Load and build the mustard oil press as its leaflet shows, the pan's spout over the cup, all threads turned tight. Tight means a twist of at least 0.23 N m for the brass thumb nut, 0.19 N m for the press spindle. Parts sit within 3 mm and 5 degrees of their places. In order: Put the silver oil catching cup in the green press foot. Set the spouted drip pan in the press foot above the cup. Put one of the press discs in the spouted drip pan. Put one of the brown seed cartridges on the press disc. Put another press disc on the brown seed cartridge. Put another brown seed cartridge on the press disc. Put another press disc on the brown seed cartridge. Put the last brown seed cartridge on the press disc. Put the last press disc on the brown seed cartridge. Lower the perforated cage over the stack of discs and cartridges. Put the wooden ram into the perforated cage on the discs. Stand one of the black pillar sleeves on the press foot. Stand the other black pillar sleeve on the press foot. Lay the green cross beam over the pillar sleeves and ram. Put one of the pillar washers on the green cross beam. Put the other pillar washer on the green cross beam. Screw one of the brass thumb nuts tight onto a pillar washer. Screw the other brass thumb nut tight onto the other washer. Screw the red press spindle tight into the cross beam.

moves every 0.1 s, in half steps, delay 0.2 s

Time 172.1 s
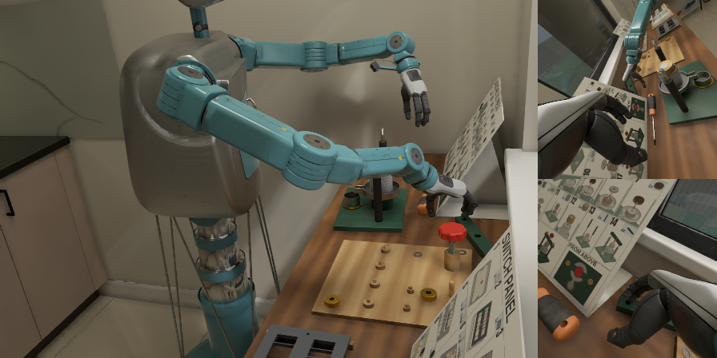C523 R595657543507595532599497484061t515508624i524585626m507583625e509592491 L592618615500600500478500597058t515490625i524417625m507417626e529577674

R512498437473486498500
R511498427469484500500
R511500427469484500500
R511500439473486498500
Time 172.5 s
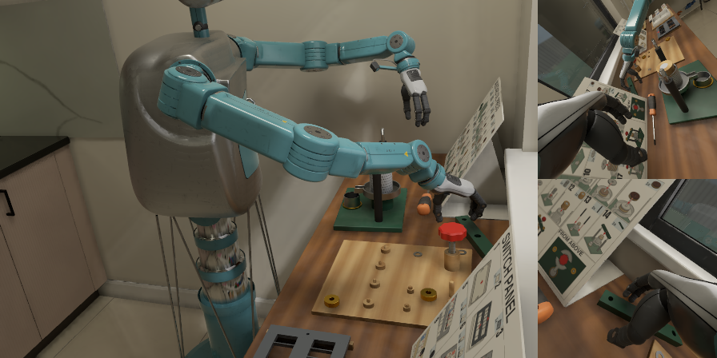C523 R597657531506599515600495494062t515508624i524585626m507585625e510587488 L592618615500600500478500597058t515490625i524417625m507417626e529577674

R508500456479490499500
R505500473488494500500
hold
hold
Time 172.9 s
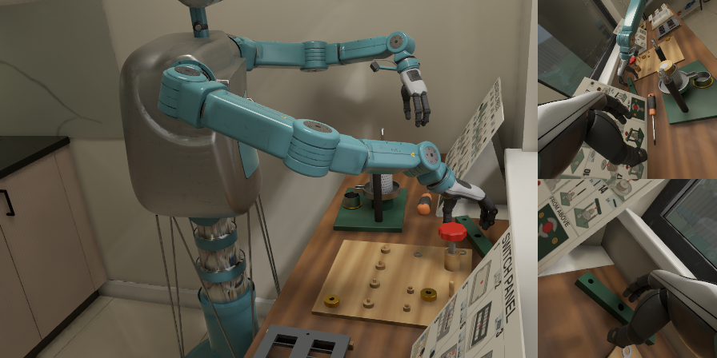C523 R598657520505600501600495503062t515508624i524585626m507585625e511585487 L592619615500600500478500597058t515490625i524417625m507417626e529577674

hold
hold
R511508502t501503500i500497500m500497500
R521516504499502497500t501509500i500491500m500491500
R526520507t500512500i500488500m500488500
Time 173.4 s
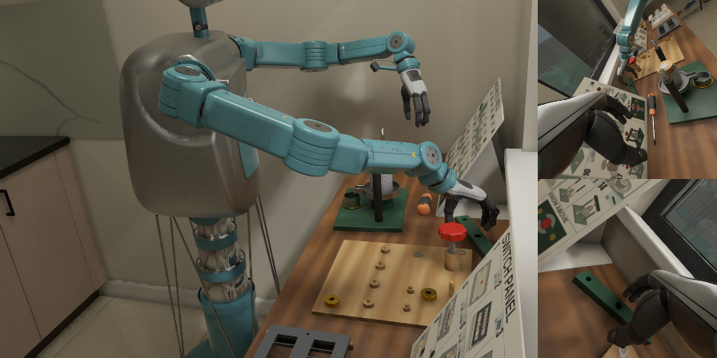C523 R599657520505600501600495503062t515508624i524585626m507585625e511585487 L592619615500600500478500597058t515490625i524417625m507417626e529577674

R525520506499502497500t500501500i499500500m500499500
R517518503t500511499i499496499m499496499
R506518501t500501500i500497500m500498500
R500518500t500504500m500495500
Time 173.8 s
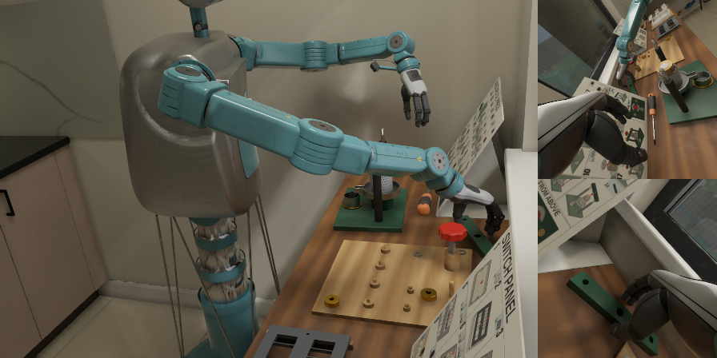C523 R604661521507600500600493502047t515516624i524578626m507577625e513587494 L592619615500600500478500597058t515490625i524417625m507417626e529577674

R500518500t500504500i500498500m500498500
Rt502521495i499491498m499491497
R500504500t500503500i500497500m500498500
Rt500497501i500500501m500501501
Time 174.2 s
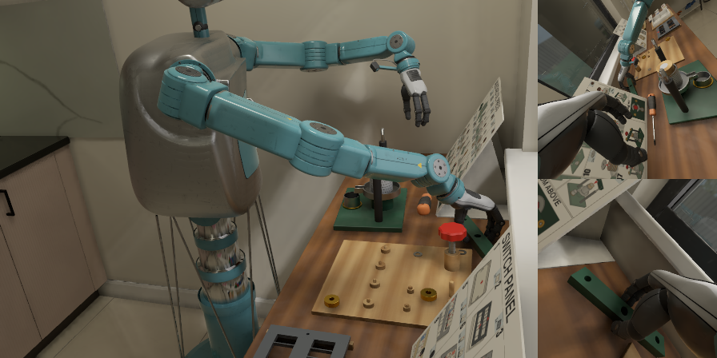C523 R604664521507600500600493502032t515525624i524572625m506572624e514590497 L592619615500600500478500597058t515490625i524417625m507417626e529577674

Rt499494501i500503501
Rt500495501i500502500
Rt500498500
hold
Rt500507500i500494500m500495500
Rt500506500i500495500
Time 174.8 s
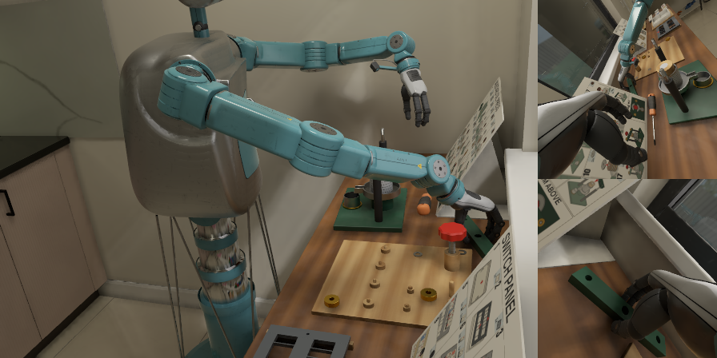C523 R604664521507600500600493502037t515521625i524573625m506573625e514590497 L592619615500600500478500597058t515490625i524417625m507417626e529577674

Rt500506500i500495500m500495500
Rt500501500i500498500m500499500
Rt501515496i499492498m500493497
Rt503530489i498485495m499486494
Rt504539483i497479493m499481492
hold
Ri498479493m499481492
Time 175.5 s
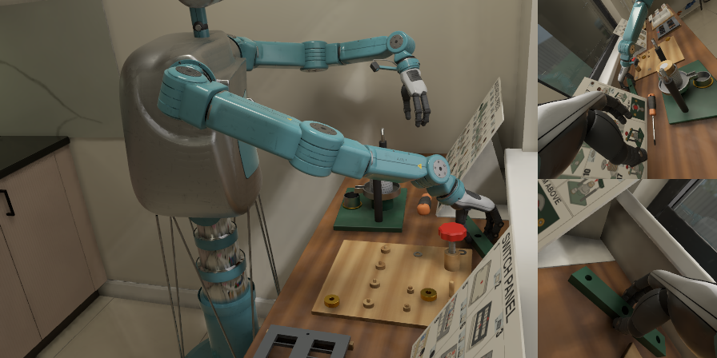C523 R604665521507600500600493502026t515528624i523568625m506568625e513590497 L592619615500600500478500597058t515490625i524417625m507417626e529577674

hold
R500494500
R500486500
R498476499
R495462501
R485450502e495470457
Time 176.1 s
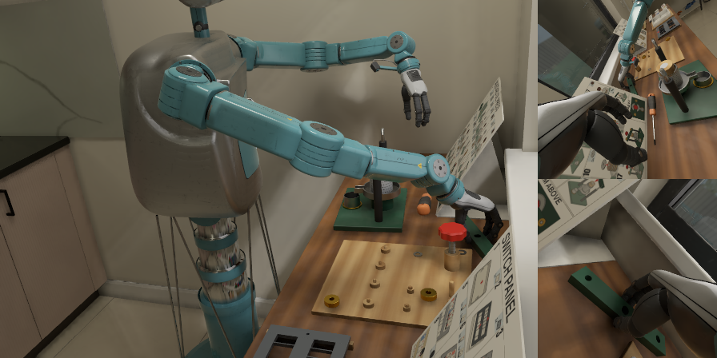C523 R604663520507600500600493502026t515527624i524568625m506568625e513589496 L593619615500600500478500597058t515490625i524417625m507417626e529577674

R477434500500502500500e490464447
R475420499500504500500e489460449
R480406502500506500500e491456457
R478398513500508500500e495454466
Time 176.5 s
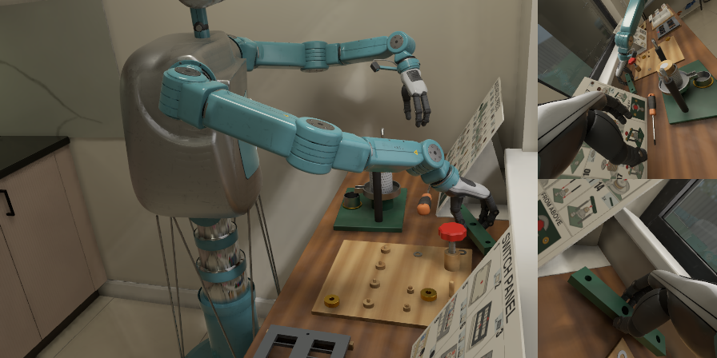C523 R600654521507600500600493501026t515527624i524568625m506568625e512585489 L593619615500600500478500597058t515490625i524417625m507417626e529577674

R474396531500508500500e498452476
R465400549500508500500e505456489
R455408562502510501500e508460498
R449418572502512501500e512466507
